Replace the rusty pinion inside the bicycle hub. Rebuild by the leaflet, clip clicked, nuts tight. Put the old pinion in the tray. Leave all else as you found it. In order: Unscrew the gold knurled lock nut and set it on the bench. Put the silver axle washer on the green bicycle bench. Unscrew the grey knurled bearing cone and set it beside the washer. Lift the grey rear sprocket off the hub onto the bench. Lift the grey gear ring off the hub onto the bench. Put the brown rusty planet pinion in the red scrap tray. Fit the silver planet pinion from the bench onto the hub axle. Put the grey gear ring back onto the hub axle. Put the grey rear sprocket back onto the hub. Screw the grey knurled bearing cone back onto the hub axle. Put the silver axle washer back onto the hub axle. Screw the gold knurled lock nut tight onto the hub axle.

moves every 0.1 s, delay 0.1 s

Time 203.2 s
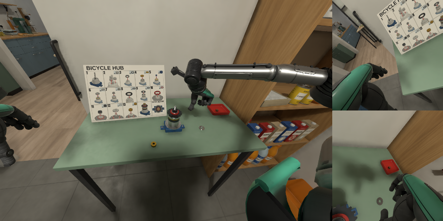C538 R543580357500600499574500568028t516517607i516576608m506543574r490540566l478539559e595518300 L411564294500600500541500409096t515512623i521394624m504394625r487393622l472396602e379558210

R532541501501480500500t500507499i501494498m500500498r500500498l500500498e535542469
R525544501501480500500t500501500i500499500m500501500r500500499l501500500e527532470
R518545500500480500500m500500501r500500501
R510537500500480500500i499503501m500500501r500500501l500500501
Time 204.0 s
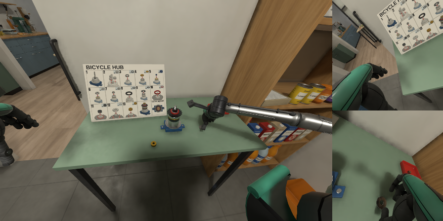C538 R557606357501600500532500595025t516519606i516575608m506544574r490540566l478539559e614539282 L411564294500600500541500409096t515512623i521394624m504394625r487393622l472396602e379558210

R499499500500500501500
hold
hold
hold
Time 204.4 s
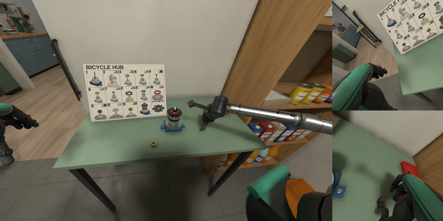C538 R556606357500600500532500595025t516519606i516575608m506544574r490540566l478539559e615540281 L411564294500600500541500409096t515512623i521394624m504394625r487393622l472396602e379558210

hold
R501500500
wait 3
R501508500
R501517499
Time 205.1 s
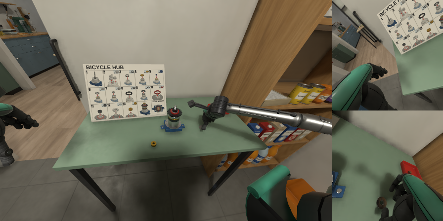C538 R557606357500600500532500595025t516519606i516575608m506544574r490540566l478539559e615540281 L411564294500600500541500409096t515512623i521394624m504394625r487393622l472396602e379558210

R501520499
R500516500
R501509500
hold
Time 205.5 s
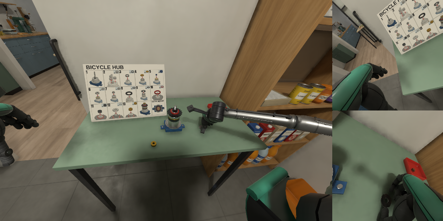C538 R557613357500600500532500595025t516519606i516575607m506544574r490540566l478539559e614539283 L411564294500600500541500409096t515512623i521394624m504394625r487393622l472396602e379558210

R500501499
hold
Rt500502500i500497500
Rt500504500i500495500
hold
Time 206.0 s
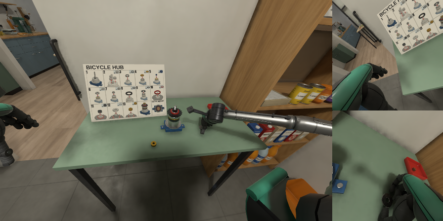C538 R557614357500600500532500595025t516519606i516575607m506544574r490540566l478539559e614540283 L411564294500600500541500409096t515512623i521394624m504394625r487393622l472396602e379558210

Ri500496501
Ri500496501
Rt501502500i501496501
Rt501503500i501495500
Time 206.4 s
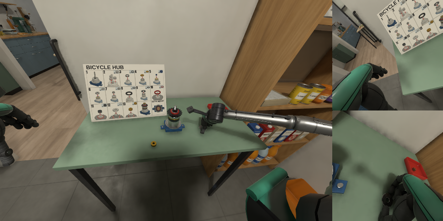C538 R557614357500600500532500595018t516523606i517568607m506544574r490540566l478539559e614540283 L411564294500600500541500409096t515512623i521394624m504394625r487393622l472396602e379558210

Rt501504500i501495500
Rt500504500i500495500
Rt500501499i500499499
Rt500503498i500497498m500500497r500501498l501501498
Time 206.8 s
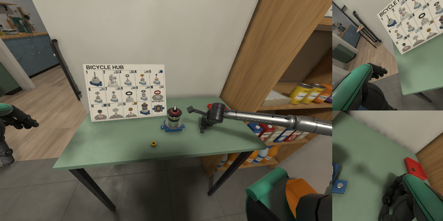C538 R557613357500600500532500595015t517525607i518566608m506544574r490540566l478539559e614540283 L411564294500600500541500409096t515512623i521394624m504394625r487393622l472396602e379558210

Rr500500497
Rt501504499i501495499m500500497r500500497l501500497
R501498500t500504499i501494499m500500497r500500497l500500498
R500495500
R500493501t500506498i501493498m500500497r500500497l500500498
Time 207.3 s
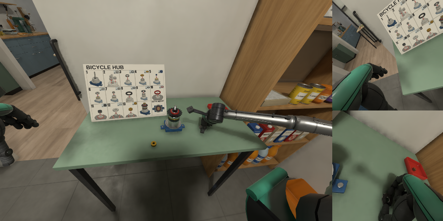C538 R557613357500600500532500595014t517526607i518566608m506544570r490540563l479540556e614540283 L411564294500600500541500409096t515512623i521394624m504394625r487393622l472396602e379558210

R500489501500498500500t500507497i501492497m500500497l500501498
R499483500500492500500m500500497r500500497l501501498
R498474499500485500500m500500497r500501497l500501498
R495462499500480500500
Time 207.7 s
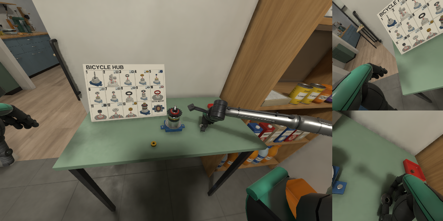C538 R557608357500600500525500597014t517526607i517566608m506544566r490540559l479541554e616541279 L411564294500600499541500409096t515512623i521394624m504394625r487393622l472396602e379558210

R491452500500479500500m500501498l500501498
R484448500500479500500m500501498r499501499
R477450499500480500500
R469454499500480500500
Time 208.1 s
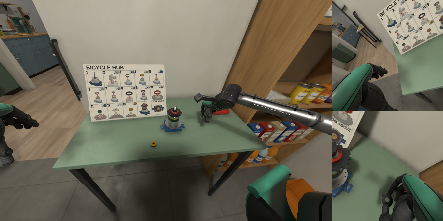C538 R553592357500600500500500600014t517526607i517566608m506545564r490541557l479542552e617542275 L411564294500600500541500409096t515512623i521394624m504394625r487393622l472396602e379558210

R462460499500480500500r500501499
R455467499500479500500
R450476499500479500500
R447486499499480500500
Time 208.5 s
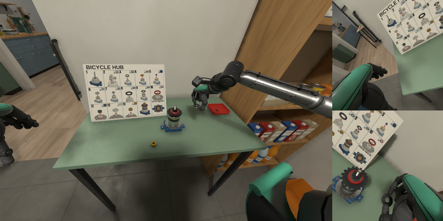C538 R538575357500600500472500596014t517526607i517566608m506545563r490542556l478542551e614536283 L411564294500600500541500409096t515512623i521394624m504394625r487393622l472396602e379558210

R448495498499480500500
R460505498500480501500
R474511499501481501500
R489509500500488501500
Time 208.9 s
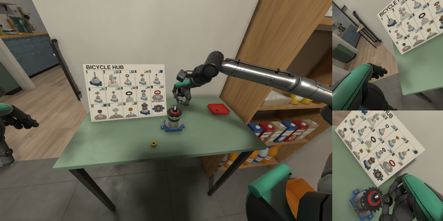C538 R518572356501600500445501584014t517526607i517566608m506545563r490542556l478542551e606529294 L411564294500600499541500409096t515512623i521394624m504394625r487393622l472396602e380558210

R497504500500495501500
hold
hold
R501502501
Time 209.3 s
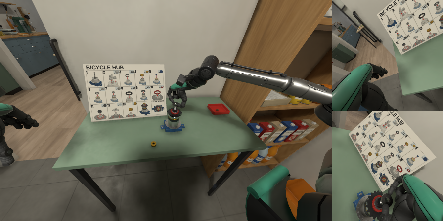C538 R515574356500600500436500577014t517526607i517566608m506545563r490542556l478542551e604529295 L411564294500600500540500409096t515512623i521394624m504394625r487393622l472396602e379558210

R501505502
R501506502
R500506500
R500505499
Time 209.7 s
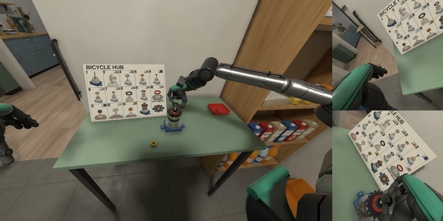C538 R515576357500600500437500577014t517526607i517566608m506545563r490542556l478542551e604530295 L411564294500600500541500409096t515512623i521394624m504394625r487393622l472396602e379558210

R500505499
hold
hold
hold
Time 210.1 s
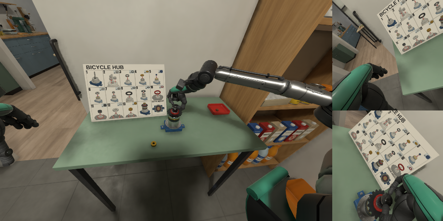C538 R515578357500600500437500577014t517526607i517566608m506545563r490542556l478542551e604530295 L411564294500600500541500409096t515512623i521394624m504394625r487393622l472396602e379558210

R500504500
R500508500
R500510500
R500507500
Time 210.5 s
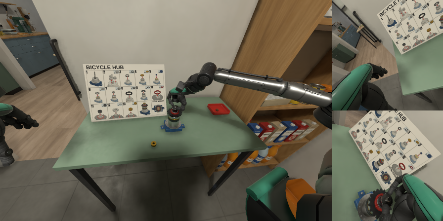C538 R515581357500600500437500577014t517526607i517566608m506545563r490542556l478542551e604531295 L411564294500600500541500409096t515512623i521394624m504394625r487393622l472396602e379558210

R500504500
hold
hold
Rt499505498i501493497
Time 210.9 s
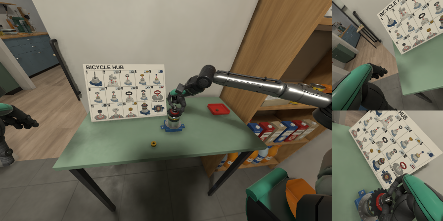C538 R515582357500600500437500577014t517526607i517566608m506545563r490542556l478542551e604531295 L411564294500600500541500409096t515512623i521394624m504394625r487393622l472396602e379558210

R500500500500501500500t500502499i501498499
Rt500499500i500501500
Rt500498500
Rt500497500i499502500
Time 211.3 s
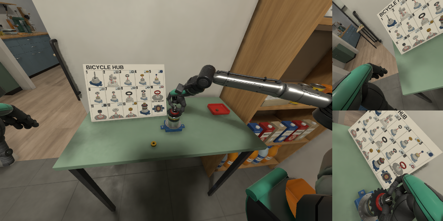C538 R515582357500600500437500578015t517526607i518566608m506545563r490542556l478542551e604531295 L411564294500600500541500409096t515512623i521394624m504394625r487393622l472396602e379558210

R500499500t500496500i499505500m500500502r500499501l500499501
R500496500t499493500i499509500m500499506r500497503l500498504
R500491500500499500500m500500506r500499506l500499503
R500483500500492500500t499497499m500500506r500499504l501499505
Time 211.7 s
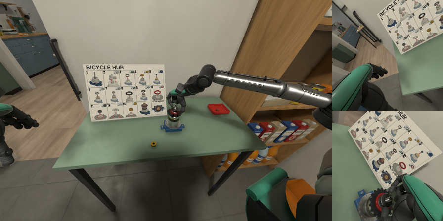C538 R515581357500600500437500578025t517519607i516574608m506544567r490540559l478540554e604531295 L411564294500600500541500409096t515512623i521394624m504394625r487393622l472396602e379558210

R500476500500484500500i500501499m500500505r500500503
R501475500500480500500m500499504r500500502l501499504
R500479500500481500500r500500502l500500502
R500488500500488500500m500500501r500500502l500500502
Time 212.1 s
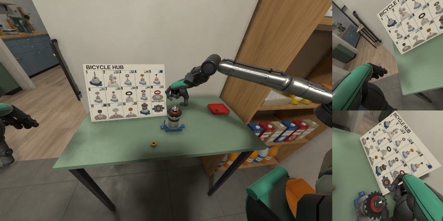C538 R515572357500600500422500563027t516518606i516576607m506543573r490540563l479539558e604530295 L411564294500600500541500409096t515512623i521394624m504394625r487393622l472396602e379558210

R500495499500495500500m500500501r500500502
R500499499r500500502
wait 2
Rt501498504i500503506m500500504
Rt502492512i501513514m499505522
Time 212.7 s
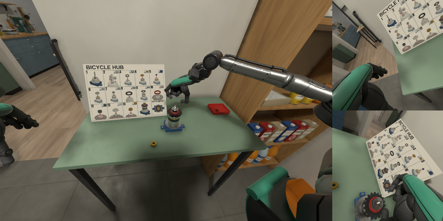C538 R515570357500600500418500557027t516518606i516576607m506543574r490540566l479539560e604529295 L411564294500600500541500409096t515512623i521394624m504394625r487393622l472396602e379558210

Rt502482517i502523516m498527543
Rt498475512i504524509m499552543
Rt498480504i506511503m501554525
Rt498489499i506505499m502533505
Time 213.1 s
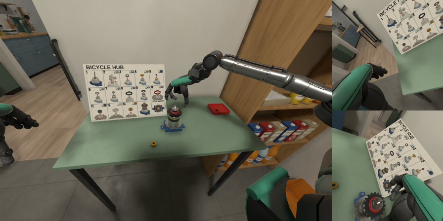C538 R515570357500600500418500557083t516495624i519603625m504582624r490540566l479539560e604529295 L411564294500600500541500409096t515512623i521394624m504394625r487393622l472396602e379558210

Ri503502500m501515500
hold
hold
R494496492500492500500t500506501i500495501m500499499
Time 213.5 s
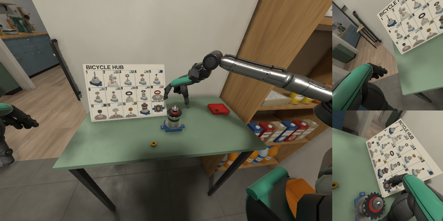C538 R515570357500600500418500557096t515488623i524606624m506606626r490540566l479539560e604529295 L411564294500600500541500409096t515512623i521394624m504394625r487393622l472396602e379558210

R487493483500484500500t500511501i500489501m500493499
R477500471500479500500t500515501i500485501m500489500
R471511463500479500500t499513500i500488500m500487500e493498506
R469522460499480500500t499512500i500488500m500487500e491499509
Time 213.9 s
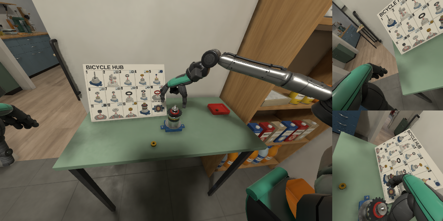C538 R510569351500600501409500541083t516499624i523594625m506599625r490540566l479539560e603529297 L411564294500600500541500409096t515512623i521394624m504394625r487393622l472396602e379558210

R470528462499480500500t500513500i500488500m500488500e489500511
R473537465499480500500t500515500i500488500m500488500e487504512
R476541469500479500500t500512500i500488500m501488500e486506513
R481546475500479501500t500504500i500495500m501488500e485508513
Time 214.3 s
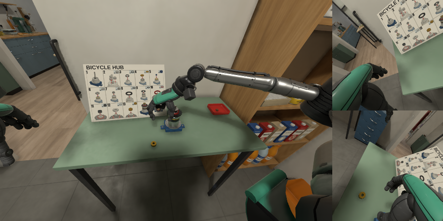C538 R498580335501600500401501514050t515516624i523578625m506583625r490540566l479539560e598529301 L411564294500600499541499409096t515512623i521394624m504394625r487393622l472396602e379558210

R486547481500480501500t500502500i500496500m500495500
R492541489500480501500t500499500i500499500
R496531495500481501500t500504499i500496499m500499499r500500499l500500499
R499517499500488500500t500501500i500499500m500498500r500501500l500499500
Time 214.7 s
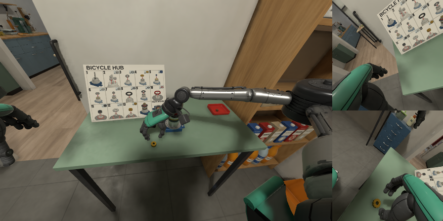C538 R492599327500600500401500484036t515521624i523571625m506573625r490540566l479539560e592533306 L411564294500600500541500409096t515512623i521394624m504394625r487393622l472396602e379558210

Rt500502500i500499500r500501500l501500500
R500500500t501506499i500497500m500497500r500500498l500500498
Rt500501500i500499500m500499500r500499500l500501500
R500501500t500499500i500501500l500500501
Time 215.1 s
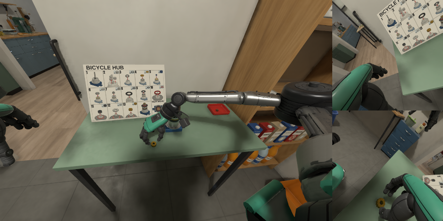C538 R491603327500600500404501474030t515525624i523569625m506571625r490541565l479539559e590535308 L411564294500600500541500409096t515512623i521394624m504394625r487393622l472396602e379558210

R501507500
R501513500
R500515500
R500513499
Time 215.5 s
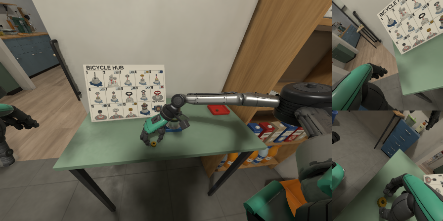C538 R492606327501600500403501474031t515524624i523570625m506570625r490540566l479539560e589536308 L411564294500600500541500409096t515512623i521394624m504394625r487393622l472396602e379558210

R500508499
R500503500500500501500
hold
hold
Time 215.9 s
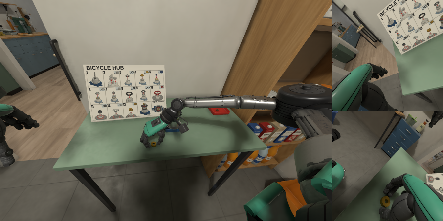C538 R491609327500600500403500474031t515524624i523570625m506570625r490540566l479539560e589538308 L411564294500600500541500409096t515512623i521394624m504394625r487393622l472396602e379558210

Rt500502500i500498500m500498500
Rt500504500i500496500m500495500
hold
Ri500496500m500495500
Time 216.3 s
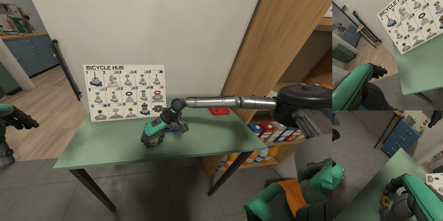C538 R491609327500600500403500474028t516524624i523567625m506567625r490540566l479539560e589538308 L411564294500600500541500409096t515512623i521394624m504394625r487393622l472396602e379558210

Rt499504500i500496500m500495500
Rt499504500i500496500m500495500
Rt499505500i500496500m500495500
Rt500503500i500496500m500500499
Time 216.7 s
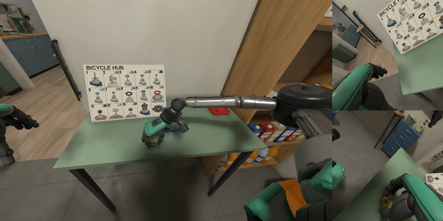C538 R491609327500600500403500474022t515525625i523562625m506562625r490540566l479539560e589538308 L411564294500600500541500409096t515512623i521394624m504394625r487393622l472396602e379558210

Rt500501499i500496500m500501499
Rt500504499i501500500m500499500
Rt500511498i500498499m500495499r500501499l500500499
Rt501517496i499495498m500492498r500500497l500500497
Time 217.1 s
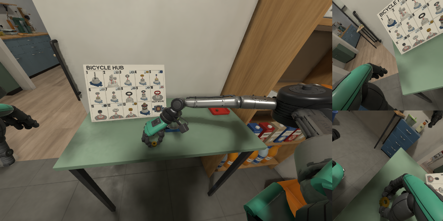C538 R491609327500600500403500474021t516525625i524560625m506561625r490540566l479539560e589538308 L411564294500600500541500409096t515512623i521394624m504394625r487393622l472396602e379558210

Rt501521494i498492497m499491496l501500497
R500499499r500500497l501501497
R500495500500498500500t501519495r500500497l501501497
R500487500500492500500r500500497
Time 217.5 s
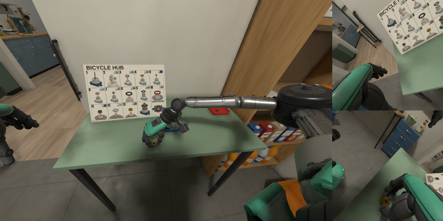C538 R492609327500600500404500474017t515528624i524560625m506560625r490540562l479540556e589538308 L411564294500600500541500409096t515512623i521394624m504394625r487393622l472396602e379558210

R501477501500485500500t501518495i499492497r500500497l500500498
R503465503500480500500e493490504
R505456507500479500500r500501498l500500498e491488505
R509451512499479500500e492487504
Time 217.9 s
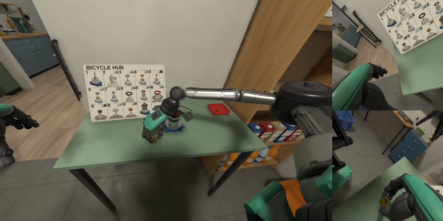C538 R492598328500600501411500454017t515528624i524560625m506560625r490540559l479540554e588536309 L411564294500600500541500409096t515512623i521394624m504394625r487393622l472396602e379558210

R513451516499479500500e489487505
R518453522500479500500r499501498l500501499
R521458527500480499500
R525465532500480499500
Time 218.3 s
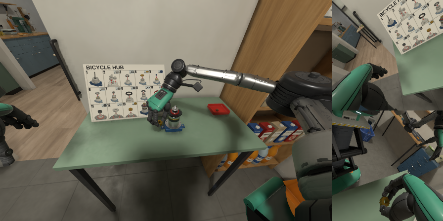C538 R498579335499600501428500430017t515528624i524560625m506560625r490541557l479541552e584531311 L411564294500600500541500409096t515512623i521394624m504394625r487393622l472396602e379558210

R527471535500479499500r500502499l500501499
R529479538500479499500e475491509
R529487537500479499500e473493509
R524498530500480499500e474497508
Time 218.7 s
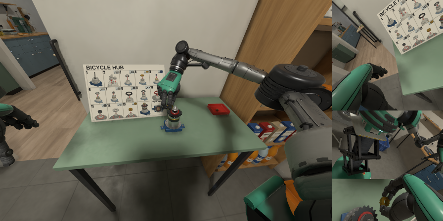C538 R509569349499600500451499413017t515528624i524560625m506560625r490543556l478542551e577528314 L411564294500600500541500409096t515512623i521394624m504394625r487393622l472396602e379558210

R516508520500479499500e475502508
R507508510501473499500e475499506
R502504503501467499500e471481503
R499500500501463499500e468465499
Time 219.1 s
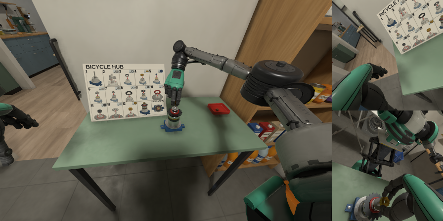C538 R515570356499600500484499401017t515528624i524560625m506560625r490543556l478542551e567527316 L411564294500600499541500409096t515512623i521394624m504394625r487393622l472396602e379558210

R500498499501460499500e464459494
R501499499500458499500e466465492
R501499500500470499500
hold
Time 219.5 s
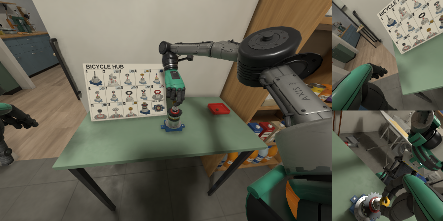C538 R515570356500600500538500408017t515528624i524560625m506560625r490543556l478542551e554513315 L411564294500600500541500409096t515512623i521394624m504394625r487393622l472396602e380558210

hold
hold
R502502501
R503503501
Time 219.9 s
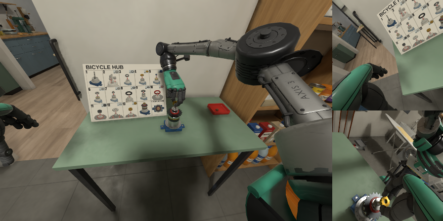C538 R515570356500600500543500410017t515528624i524560625m506560625r490543556l478542551e552511314 L411564294500600499540500409096t515512623i521394624m504394625r487393622l472396602e379558210

R502505500
R501505500
R501505500
R500504500
